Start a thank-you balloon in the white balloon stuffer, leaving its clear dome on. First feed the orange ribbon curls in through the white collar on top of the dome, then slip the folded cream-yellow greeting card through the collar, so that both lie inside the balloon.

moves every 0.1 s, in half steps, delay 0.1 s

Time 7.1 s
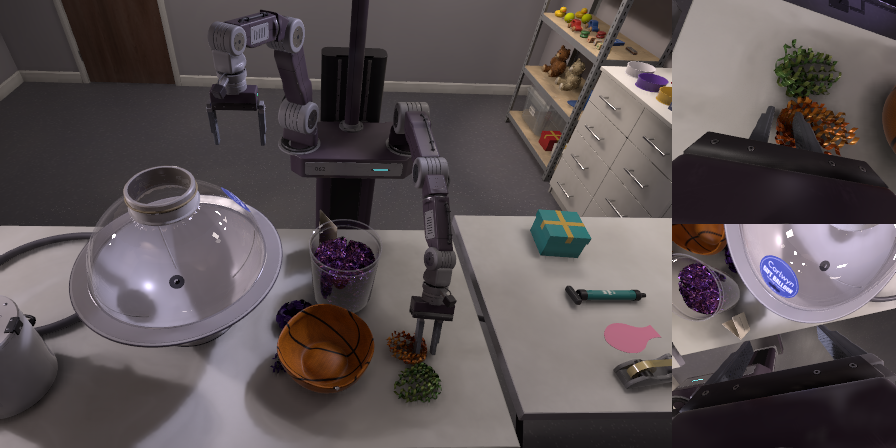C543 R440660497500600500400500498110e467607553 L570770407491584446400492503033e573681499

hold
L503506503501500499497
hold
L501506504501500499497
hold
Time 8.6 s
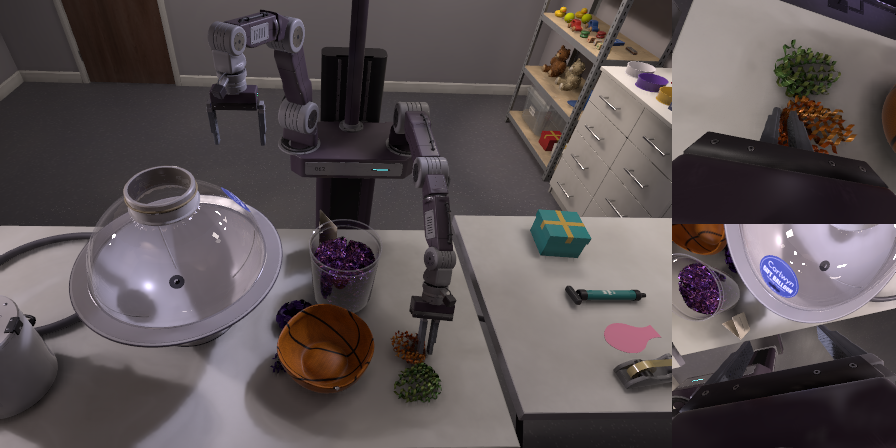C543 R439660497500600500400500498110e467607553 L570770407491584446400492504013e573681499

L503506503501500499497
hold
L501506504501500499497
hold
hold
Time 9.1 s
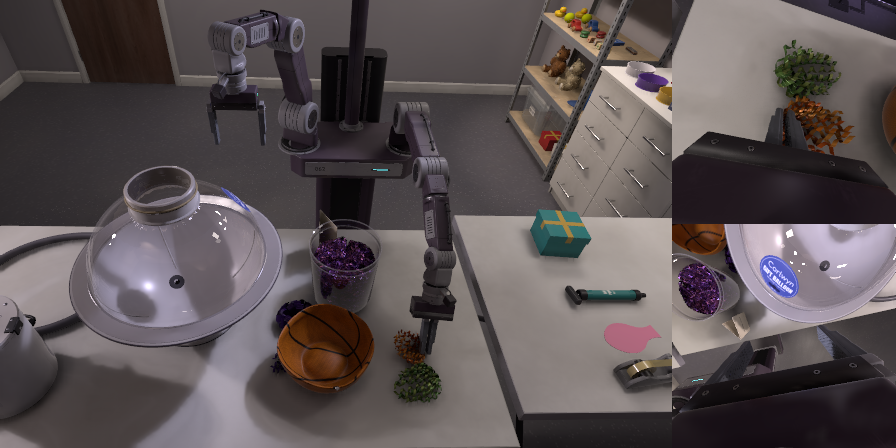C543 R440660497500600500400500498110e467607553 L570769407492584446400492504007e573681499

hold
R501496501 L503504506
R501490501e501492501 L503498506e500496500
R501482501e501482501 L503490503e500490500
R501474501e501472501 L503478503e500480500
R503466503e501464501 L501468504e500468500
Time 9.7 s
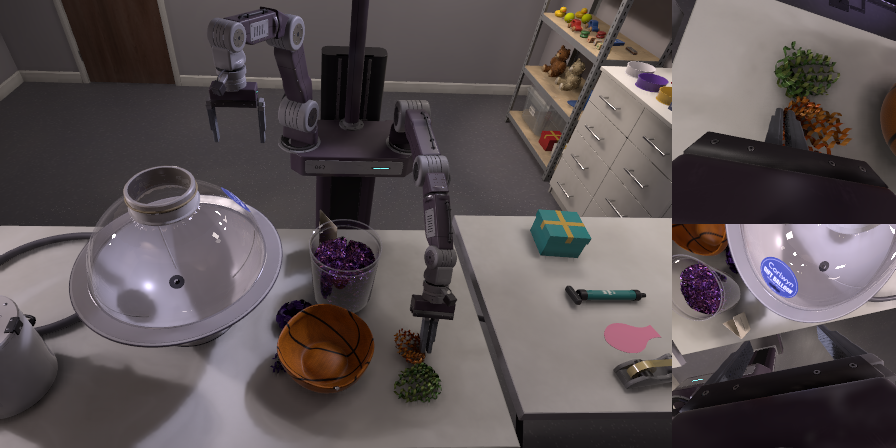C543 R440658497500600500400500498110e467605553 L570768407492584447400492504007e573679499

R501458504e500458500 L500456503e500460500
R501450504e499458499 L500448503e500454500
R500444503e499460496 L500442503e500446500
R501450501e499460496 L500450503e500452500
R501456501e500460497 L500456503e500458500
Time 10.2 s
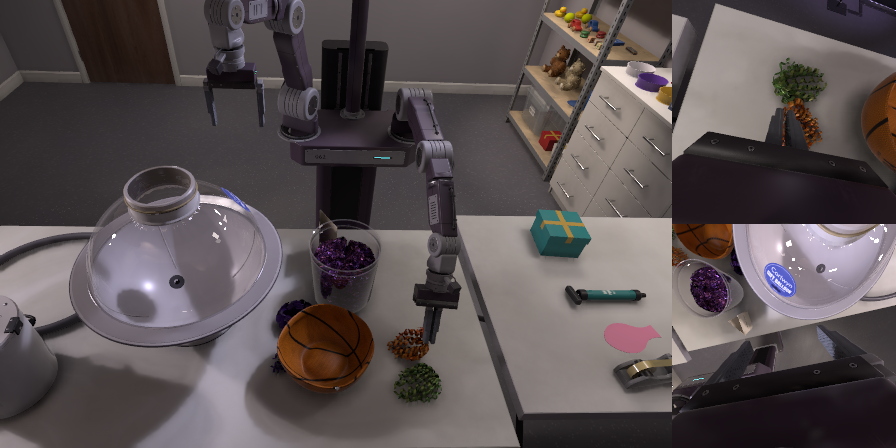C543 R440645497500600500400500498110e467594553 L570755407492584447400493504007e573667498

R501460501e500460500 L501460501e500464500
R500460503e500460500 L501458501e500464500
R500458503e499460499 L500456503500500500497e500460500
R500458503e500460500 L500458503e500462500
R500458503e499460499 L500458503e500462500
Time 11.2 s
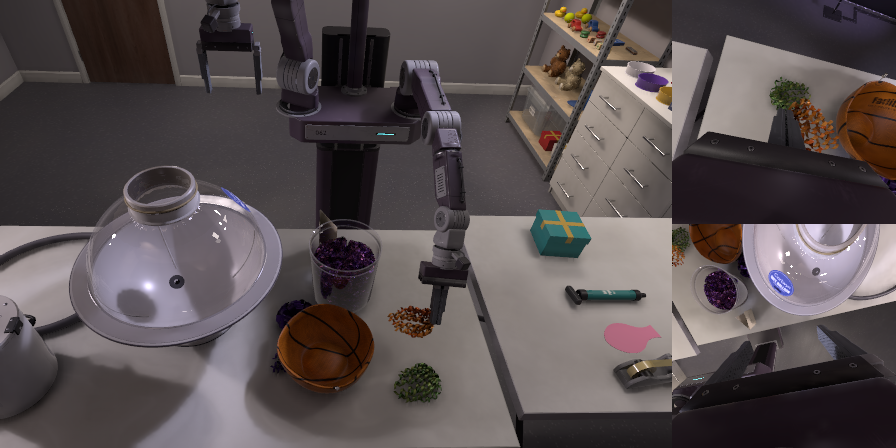C543 R440623497500600500400500498110e467572553 L570733407492584447400493504001e573644498

R501454501e500458497 L500454503e500458500
R501456501e499458499 L500456503e500460500
R500458503e500458500 L500458503e500462500
R500458503e500458500 L500456503e500460500
R501456504e500458500 L500456503e500460500
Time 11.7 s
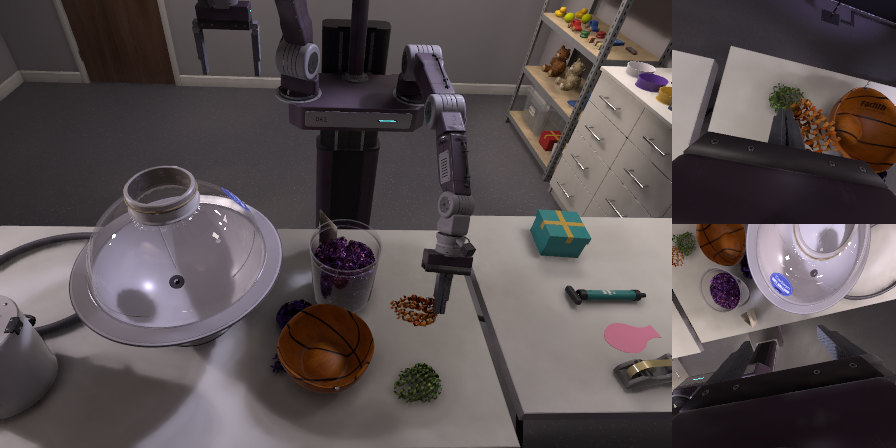C543 R440611497500600500400500498110e467560553 L570721407492584447400493504001e573633498

R501454504e499458499 L501454504e500458500
R501458501e499458499 L503456503e500462500
R501456501e499458499 L501454501e500460500
R500456503e500458500 L500456503e500462500
R500456503e500458500 L500456503e500460500
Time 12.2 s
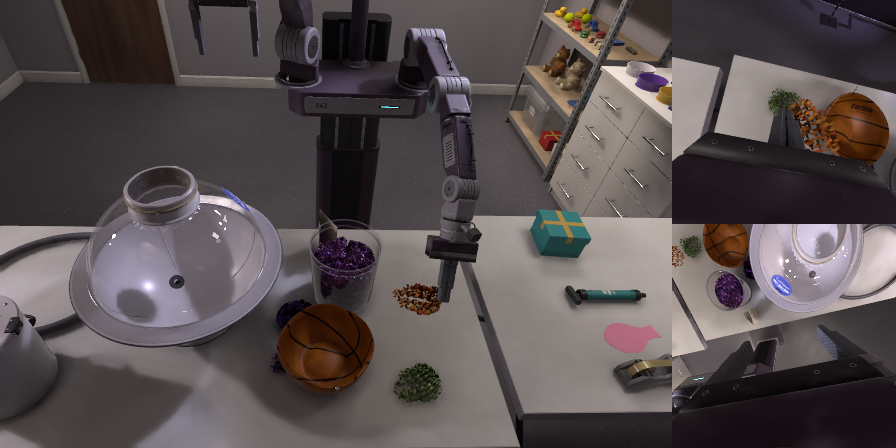C543 R440599497500600500400500498110e467549553 L570710407492584447400493504001e573621498

R501456504e500458500 L500456503e500460500
R501460504e500458500 L500458503e500464500
R501466501e500458500 L500466503e500470500
R501474501e500464500 L501474504e501480501
R501484504e500478500 L501482501
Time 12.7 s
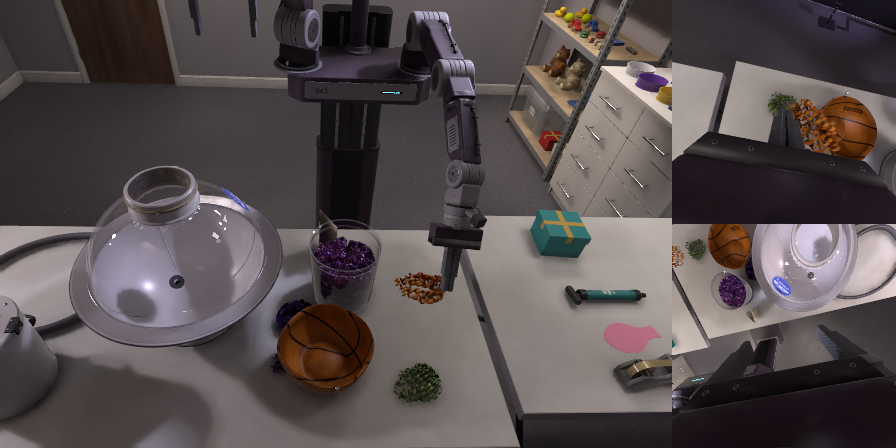C543 R440589497500600500400500498110e467537553 L570700407492584447400493504001e573611499

hold
hold
hold
hold
R509510494500500494500 L484490515503500506500
R516528485499502487494 L467482529504500510500
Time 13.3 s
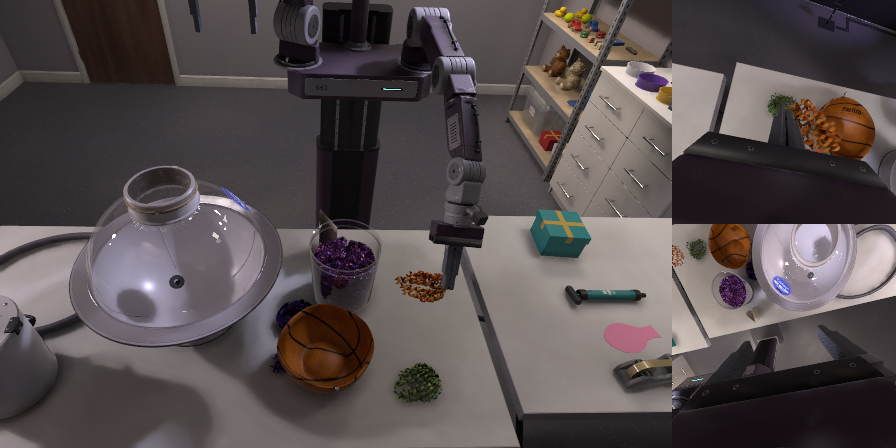C543 R440589497501600500400501498110e467534553 L570698407492585447400492504001e573609499

R523544478499502482500 L450476543505500514500
R527554471497502477489 L437472553508502520500
R533564465498502472500 L427468560510502521500
R537570461496502467494 L420466564510502524500
R539572459496504467500 L417464567511502526500
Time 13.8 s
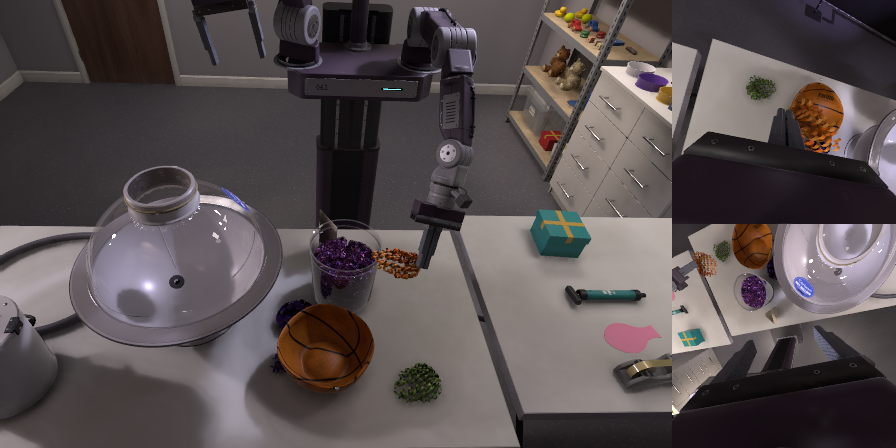C543 R448603489521598500402521500093e464536547 L553692419478585452403476503001e569593499

R539570459496504467495 L418464568511502526500
R540570458496504467500 L418464568511502526500
R540570458496504467495 L418464568511502526500
R537570458496504467500 L418464568511502526500
R537570458495504469495 L417462567511502526500
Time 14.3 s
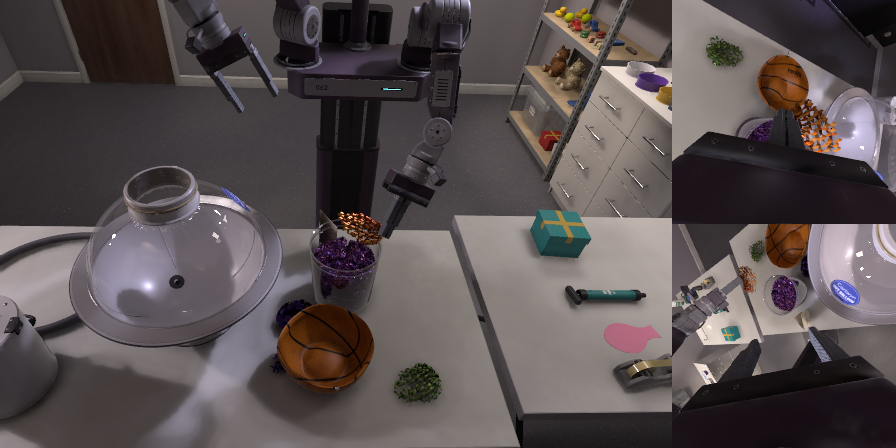C543 R458623477550587498413550503083e455544534 L531682436459582460411455500001e563578503

R537570458495504469500 L419462565511502526500
R539568459498502469496 L420464567511502526500
R534562461498502472500 L424466563510504524500
R532556466495504474500 L431468556508504523500
R527544473496504479500 L446472547508502520500
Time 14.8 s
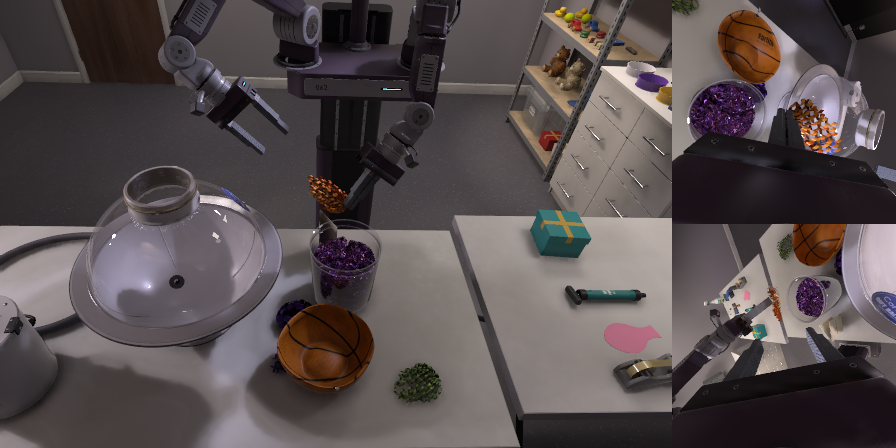C543 R468642466572569497431572504074e447561518 L509673452442574467422437497001e557570508

R520530480496502484500 L460478536505502514500
R513516490497502491500 L479488521503502509500
R506504497499502499497 L494494508
R503498503499502501497 L501498504501500501500
R503498503499500501497
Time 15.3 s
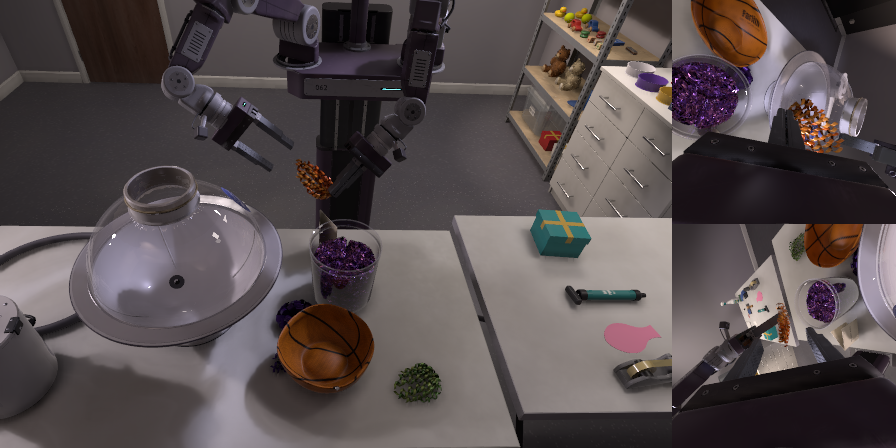C543 R471648463579562495439579504074e444570513 L501670458435570469428431495001e554567510

R503498503500500500500 L503498503
hold
hold
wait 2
R504496504 L504496504
R506496506
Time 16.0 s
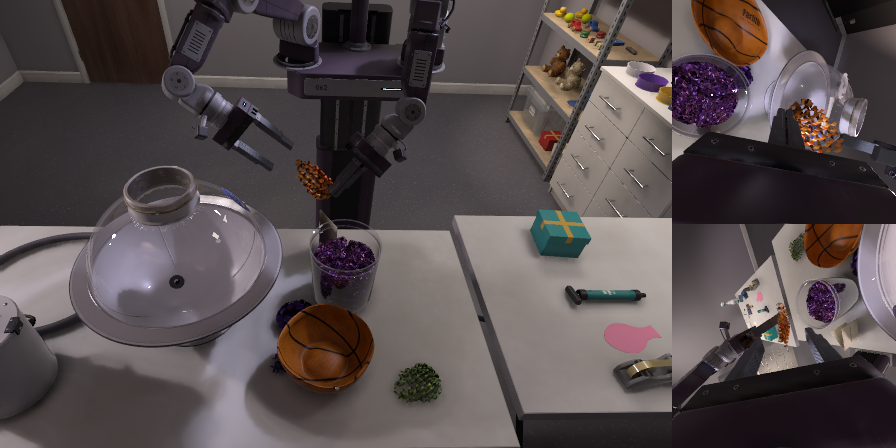C543 R471648463579562494438579504071e444570513 L501670458435570470428431495001e554568510

R504496504
L503498503
hold
R504500501
R520502500
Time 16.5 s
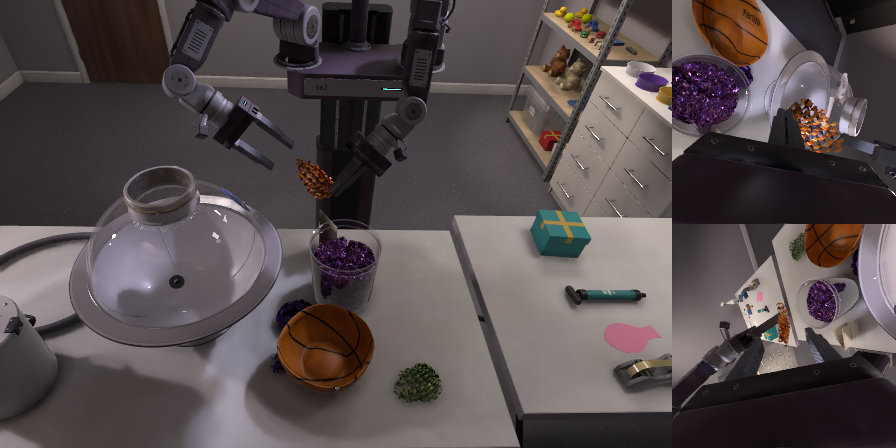C543 R471647463578562494438579504071e444570513 L502670458435570470428431495001e554567510

R541508499
R555522496
R564534497
R561542497
R551544498
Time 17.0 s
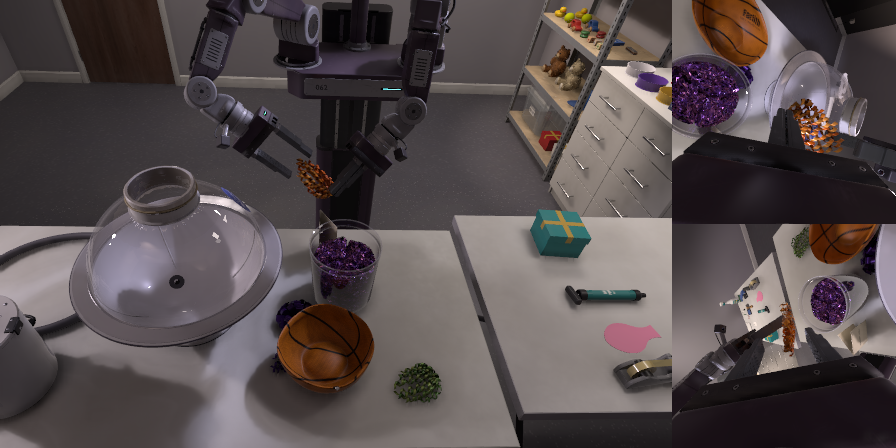C543 R484654462579562495438579504071e449570511 L502670458435570470428431495001e554567510

R541540499
R534532500
R523520503
hold
hold
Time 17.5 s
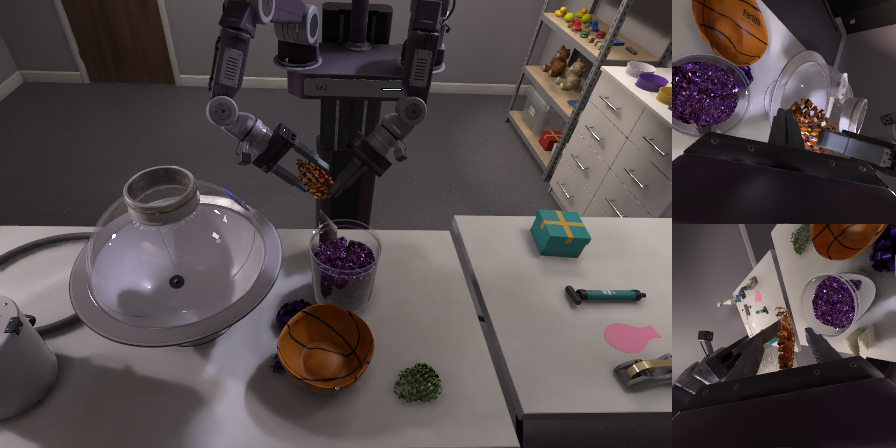C543 R492663462579562495439579504071e453574507 L502670458435570470428431495001e554567510

R501496501500500500460
R501498501500500500460
R501498501500500500460
R501498501500500500460
R503498503500500500469
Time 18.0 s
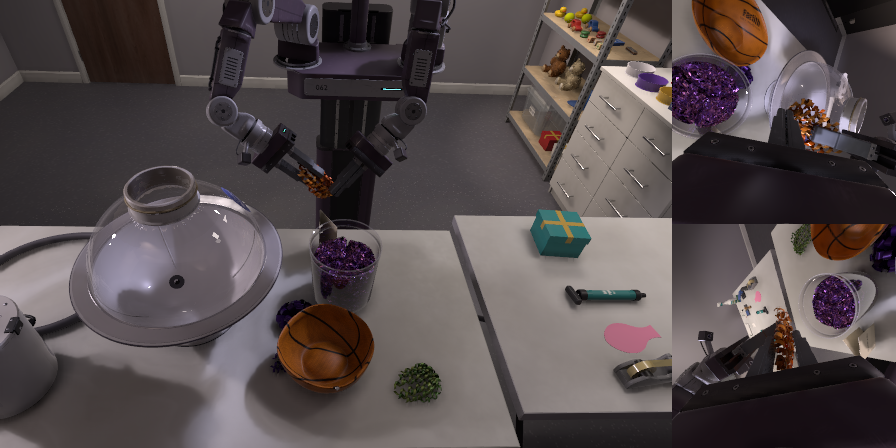C543 R492662461579562494439579504031e453574507 L502670458435570470428431495001e554567510

hold
hold
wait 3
L503500503500500500527
hold
hold
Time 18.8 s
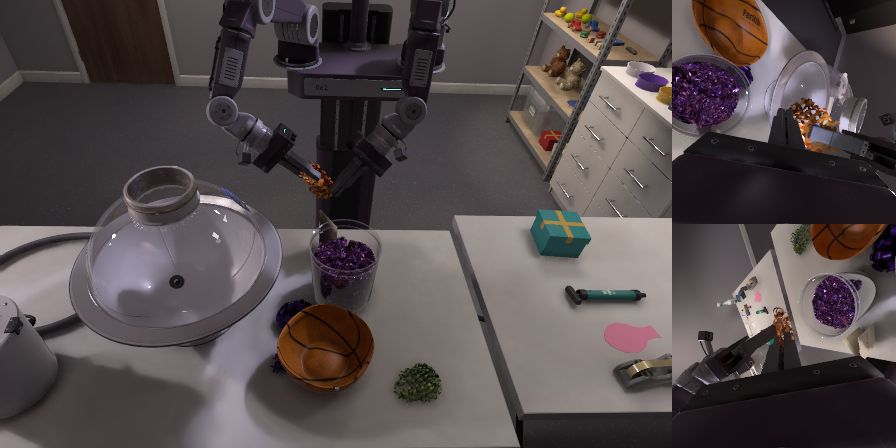C543 R492662461579562495438579504003e453574507 L502670458435570470428431495001e554567510

L500498503
hold
hold
R493494501497500503500 L510494504
R479488498497498508500 L525488506
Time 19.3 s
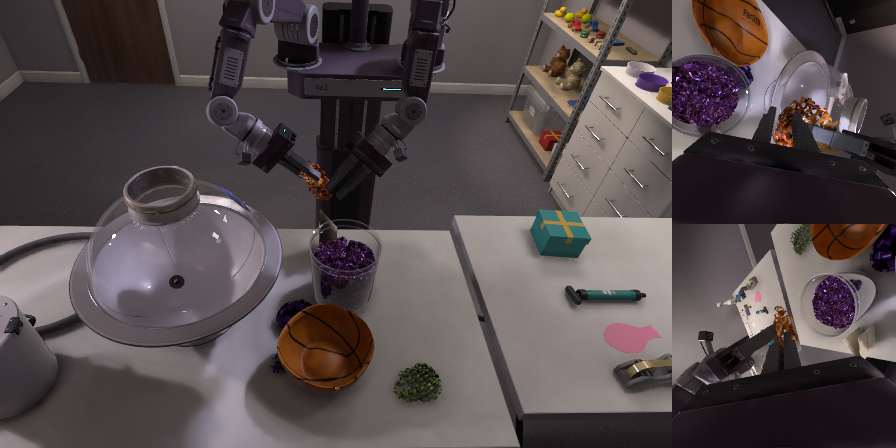C543 R492662461579562495439579504003e453574507 L502670458435570470428431495028e554567510

R459478495496498515500 L547480511
R438466491493498524500 L570472518501502499500
R422458489491496528500 L587466524501502496503
R412454488491496531500 L593466530503502492500
R408454489491496534500 L596466532504502487500
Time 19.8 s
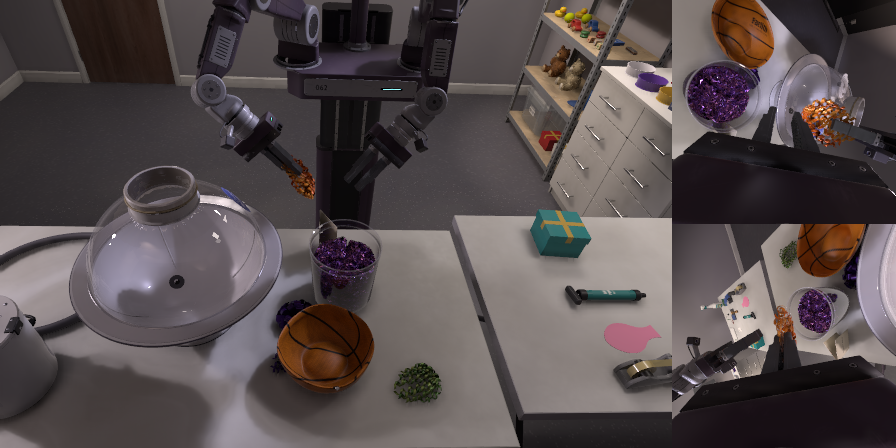C543 R478656459568573492427568499003e452567511 L516664461436571470427432495031e563560513

R407452487490496535500 L596466535507504485500
R407450487490498535500 L596466535506504483504
R407448487490498535500 L599466535506504483500
R407448487490498535500 L599466535507504485500
R410448487490498535500 L599466535507504485500
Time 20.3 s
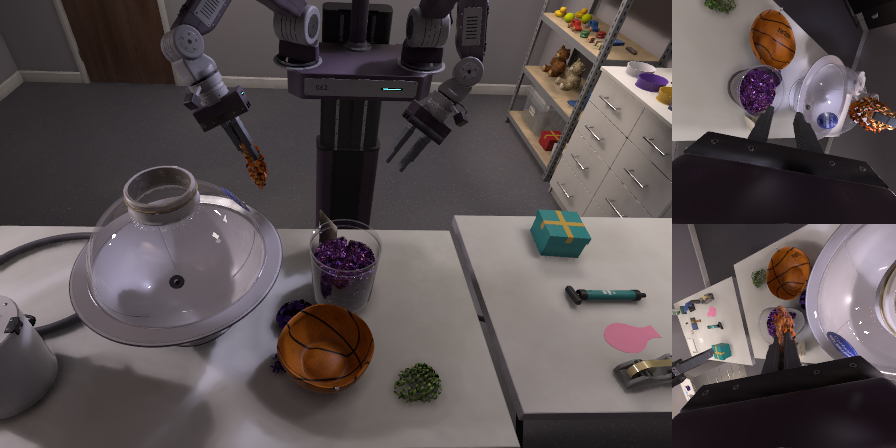C543 R453643454543589485410542491003e450559518 L541655471445579475419442494035e575549525

R410448487491500537500 L599466535506502483505
R407450487491500537500 L597466537507502482500
R405458489491498537500 L597466537509504483500
R404468490492498538500 L597466534507504485500
R401480490494500537500 L599466532506504483504
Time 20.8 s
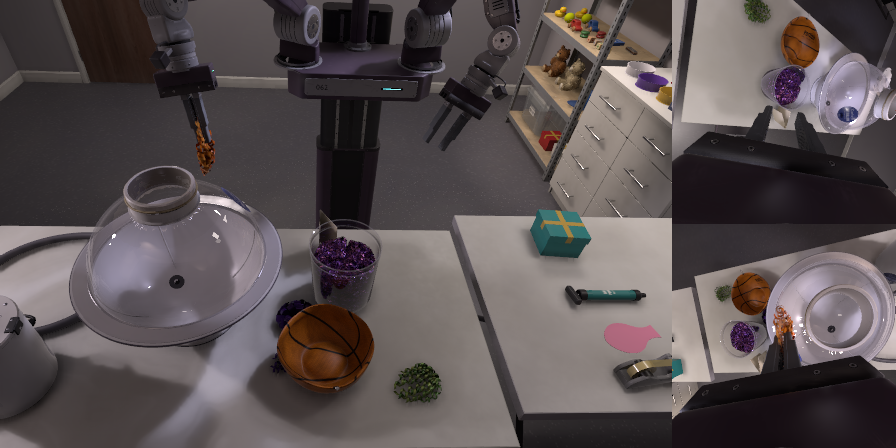C543 R428630450514596477401511487003e449556521 L567645480456588481412454493040e581542537

R401494490495500535500 L599466535506504483500
R414508492498500530500 L599464535506504483503
R436514495500500523500 L599464535507502482500
R460514497500500514500 L594466534509502483500
R483508500 L589468531506504486500
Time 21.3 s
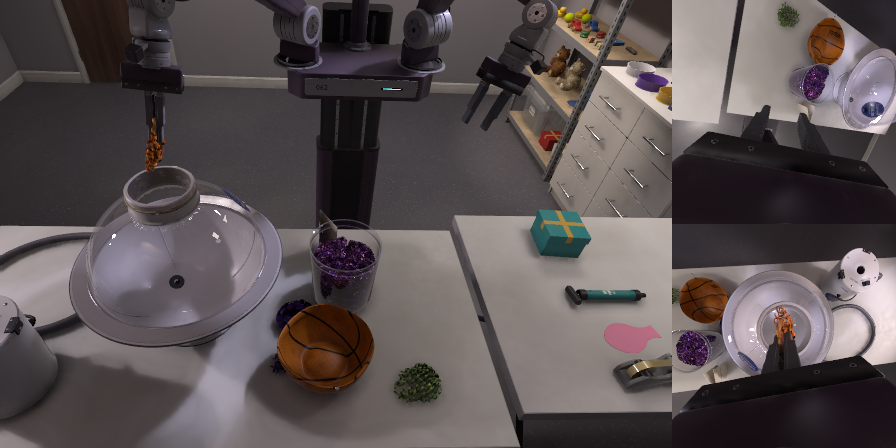C543 R405629446487596474402483486003e446560519 L593636490468594486406467494047e585539545

L577472528504504487503
L565478523506502489500
L545484518503500492500
L523492509501500496500
hold
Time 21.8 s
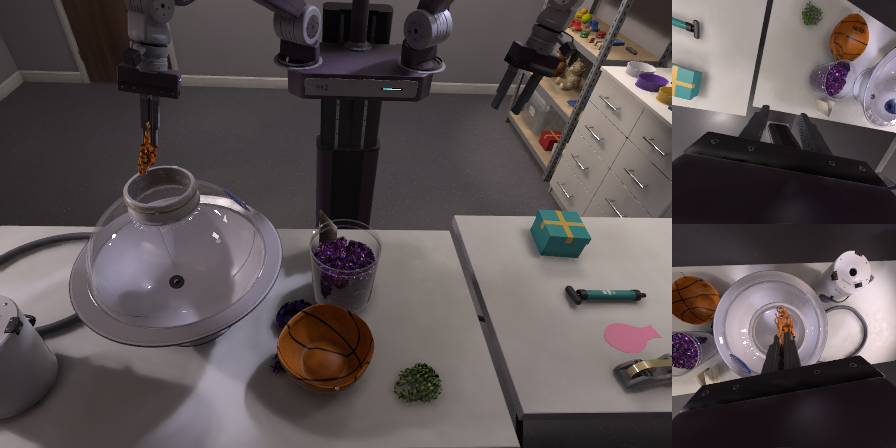C543 R403630446485595473403480486003e446561519 L611629497477597491403476494050e588539548

R499498501
hold
hold
hold
hold
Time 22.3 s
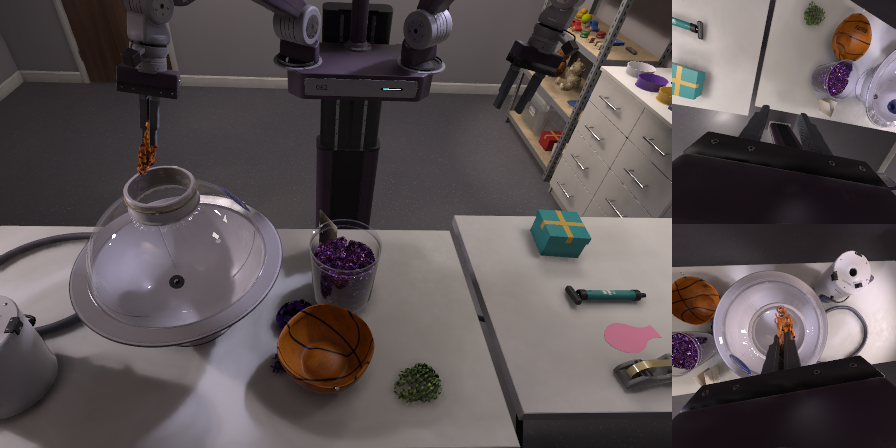C543 R402630446485595473403481486003e445561519 L612629497478597491403477495050e589539547

R501498504
hold
R500498503
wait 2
R500518503
R500540503
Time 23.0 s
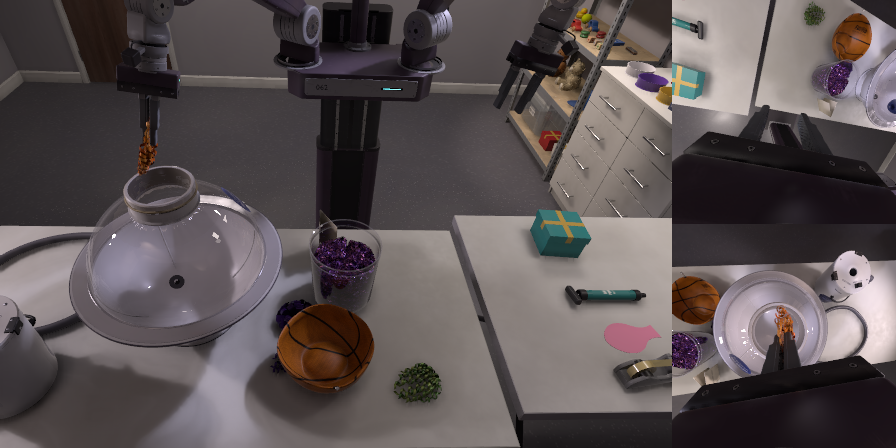C543 R402631446485595473403481486003e445561519 L612629497478597491403477495050e589539547

R500560500499500501500
R499574499
R499580499
R500580500
R500580500
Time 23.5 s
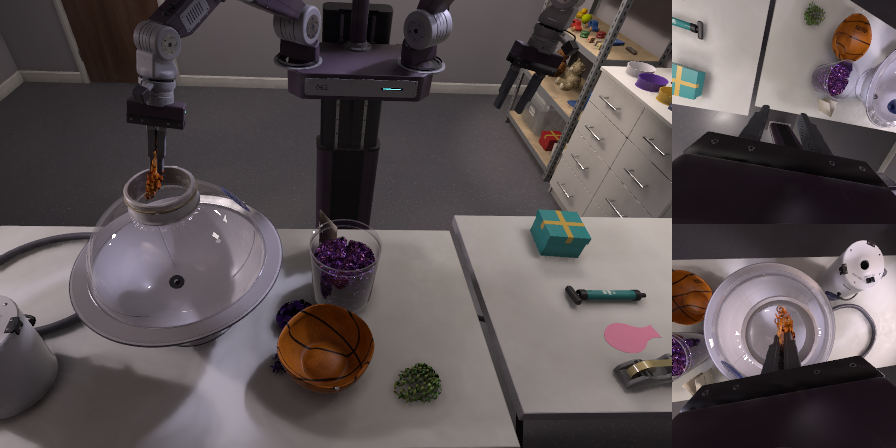C543 R402650445484595473403480486003e444565517 L612629497478597491403477495050e589539547

R500580500
R500580500
R500578500
R500564500
R500548500500500500532
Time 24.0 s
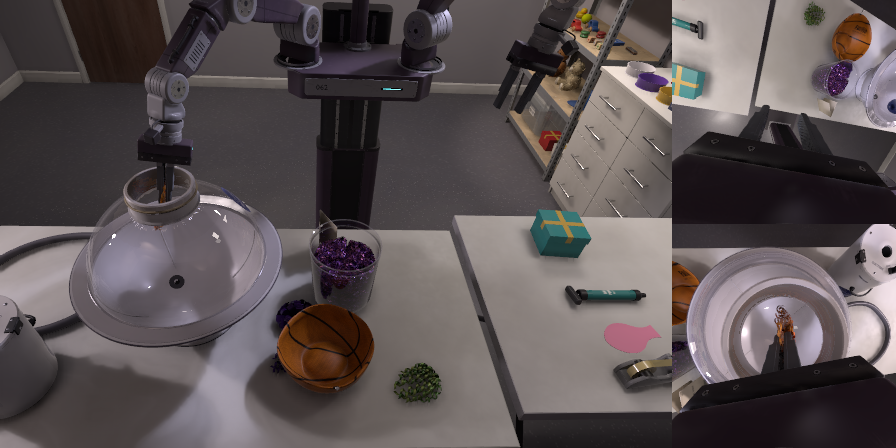C543 R402672445485595473403480486003e441575512 L612629497478597491403477495050e589539547

R500524503
R500506503
hold
hold
hold
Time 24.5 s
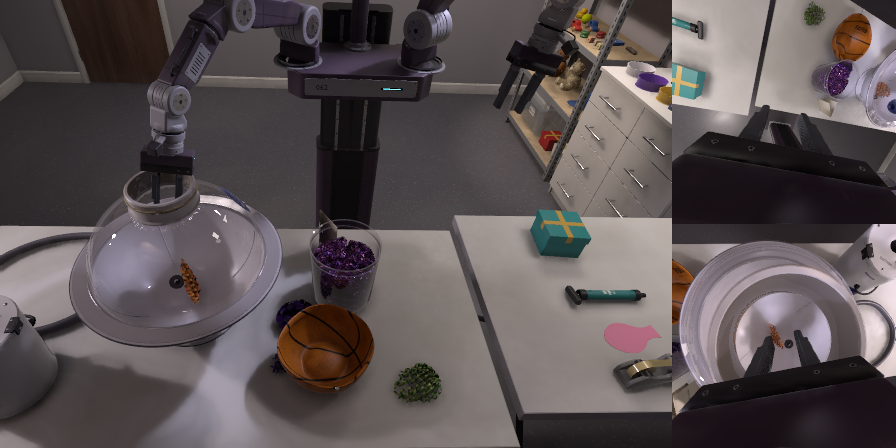C543 R402677445485595473403480486035e440580510 L612629497478597491403477495050e589539547

hold
hold
hold
R500498500
hold
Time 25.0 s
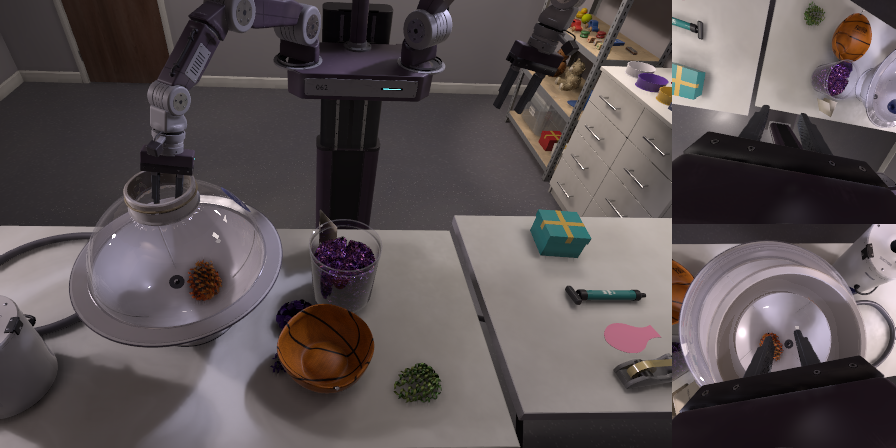C543 R402677444485595473403480486035e440580510 L612629497478597491403477495050e589539547

hold
hold
R501480504
R501456504
R503428506
R504410507
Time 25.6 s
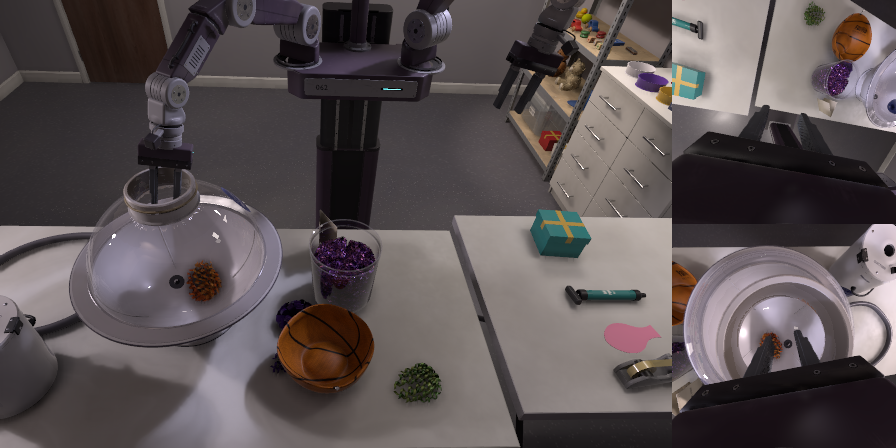C543 R402671444484595473403480486035e441577511 L612629497478597491403477495050e589539547

R506398509
R510398510
R531414517501502499500
R558438525503502494500
R580474531504500493500
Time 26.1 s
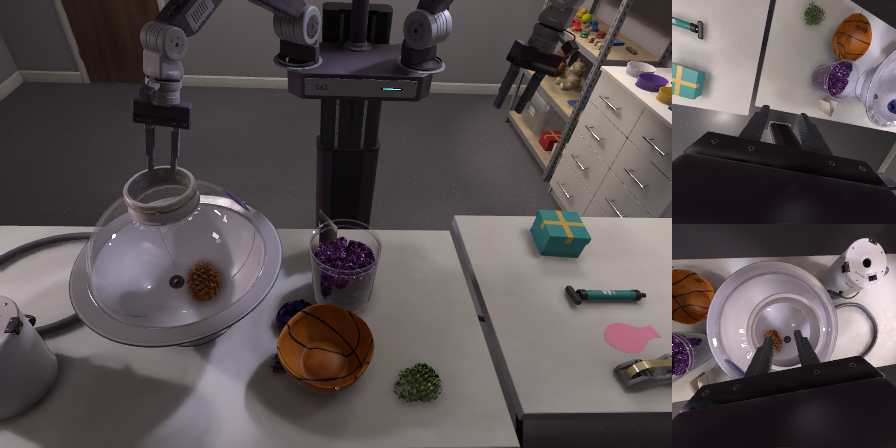C543 R406646447485595474403481487035e446563518 L612629497478597491403477495050e589539547

R596506535504502493500
R600528537504502493500
R596540538504502490497
R589552539503502492500
R583560539502502493500
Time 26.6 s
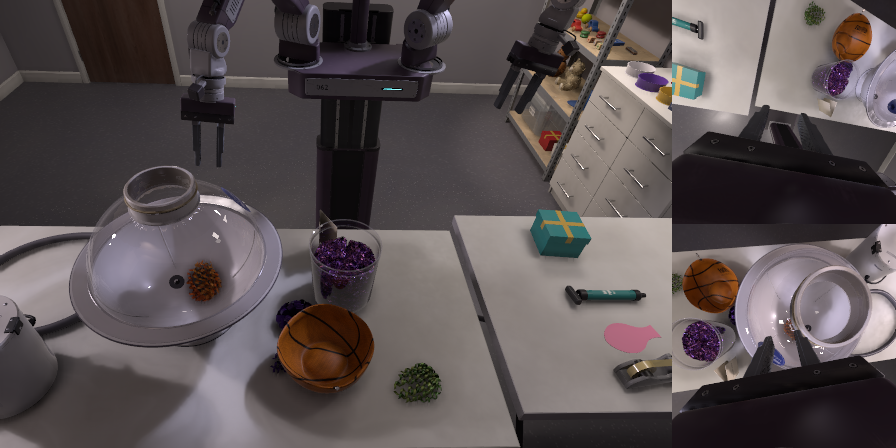C543 R431651457490597477402487488032e456552523 L612629497478597491403477495050e589539547

R577566536502502493500
R573570538502502493500
R569572539500502494500
R567572538499502496496
R565574538499502496500
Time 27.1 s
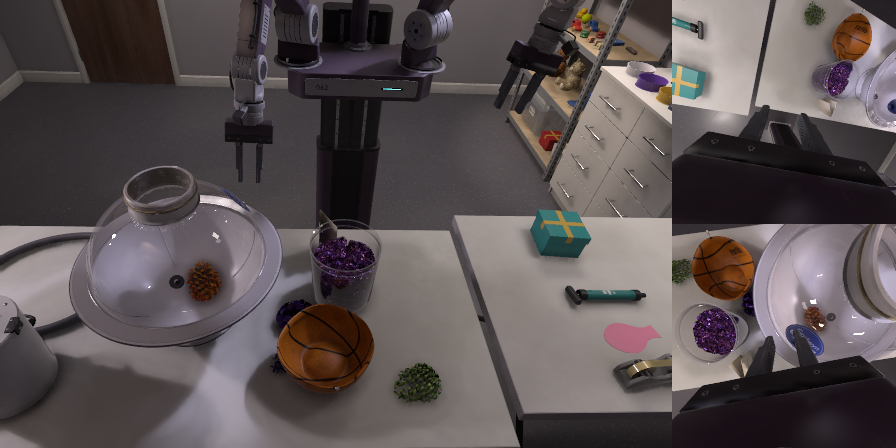C543 R451670467494597478401492490028e463552520 L612629497478597491403477495050e589539547

R566574539497502494500
R566574539497502494500
R565574540499504496500
R565574540497504497500
R563574539494504497500
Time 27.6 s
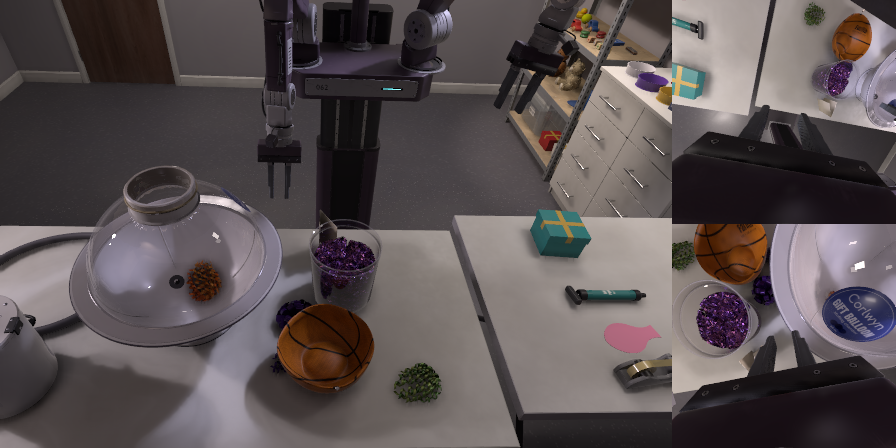C543 R468691478497597476400495494028e470562510 L612629497478597491403477495050e589539547

R560576542494504497500
R559576543494502497500
R556576543494502497500
R555576545493502496500
R555574542492502494500
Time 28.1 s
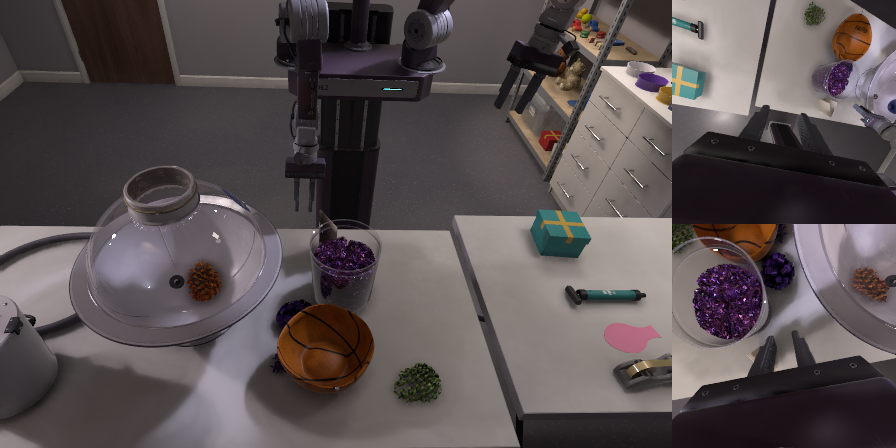C543 R483713489497596472400496497028e485582501 L612629497478597491403477495050e589539547

R553568537492502494500
R543554527493502496500
R531536520496500496500 L497498503
R515518510496500496500
R504504504
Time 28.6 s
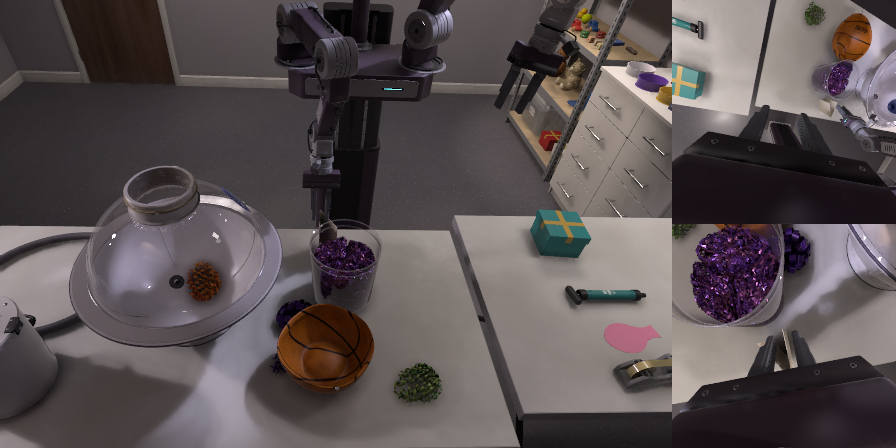C543 R495727497500594466400499498028e501602502 L612629497477597491403477495050e588539547

hold
hold
hold
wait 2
R497500500
hold
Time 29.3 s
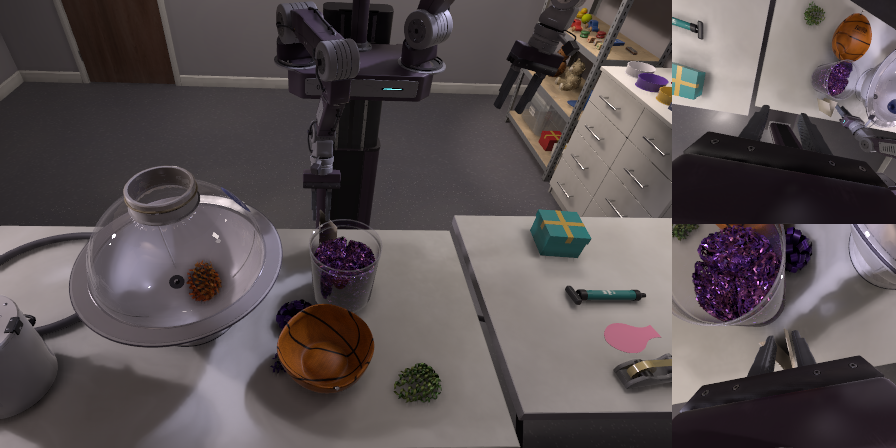C543 R495727497500594465400500499028e502603502 L612629497477597491403477495050e588539547

hold
hold
R499516501
R499536501
R497548503
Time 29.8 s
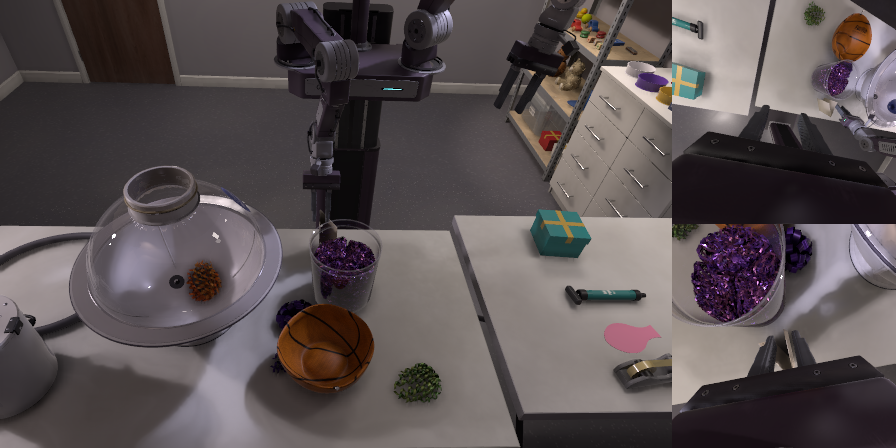C543 R495729496501594465400500499028e502605502 L612629497477597491403477495050e588539547

R497550503
R497548503
R497540503
R497522503
hold
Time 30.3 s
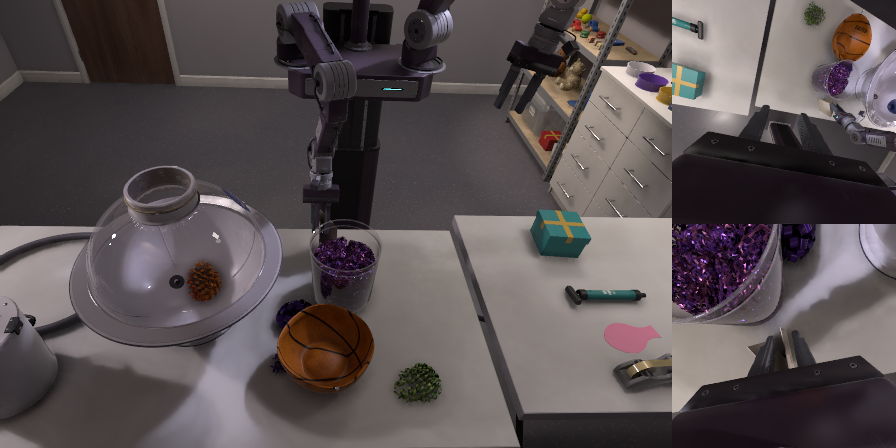C543 R495742497500594465400500499028e501617503 L612629497477597491403477495050e588539547

hold
R500498503501498501471
hold
R499498501500500500500
hold
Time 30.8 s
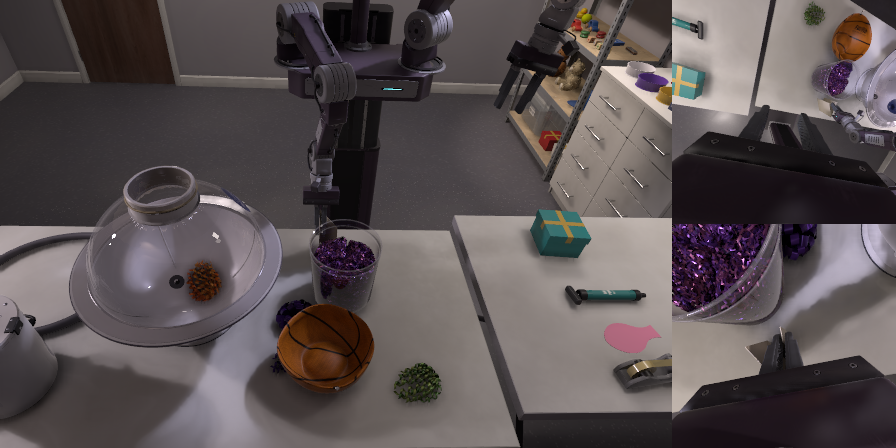C543 R495743497500594466400499498000e501618503 L612629497477597491403477495050e588539547

R499496501
R499482501
R499462501
R499438501
R499426501
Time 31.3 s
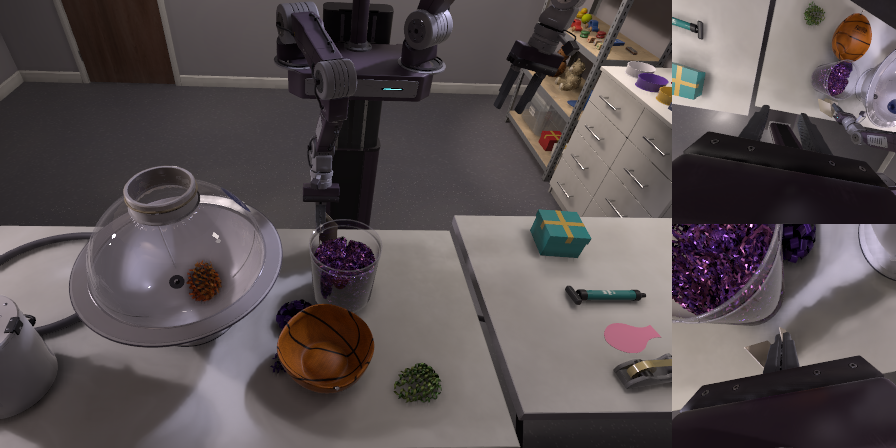C543 R495739497500594466400499498000e501614502 L612629497477597491403477495050e588539547

R499434501
R499450501
R499472501
hold
hold
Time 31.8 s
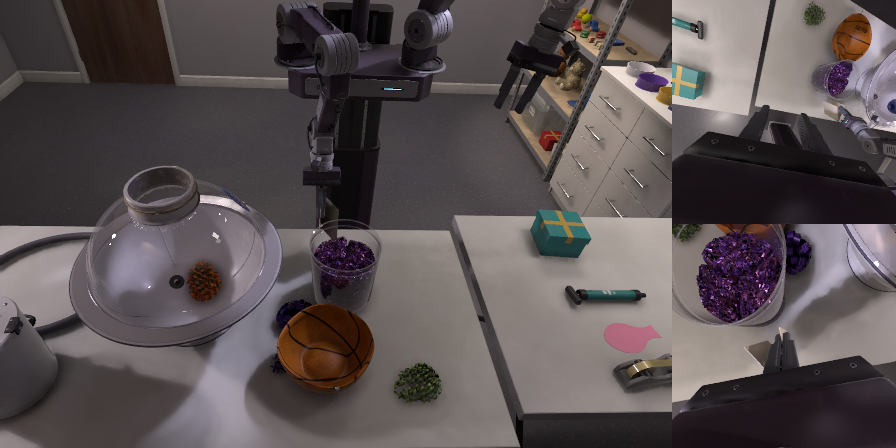C543 R495724497500594466400500498000e502600502 L612629497477597491403477495050e589539547

hold
hold
R487482501503502500500
R473462498507504499500
R459438492510508499500
R448422487511510500500
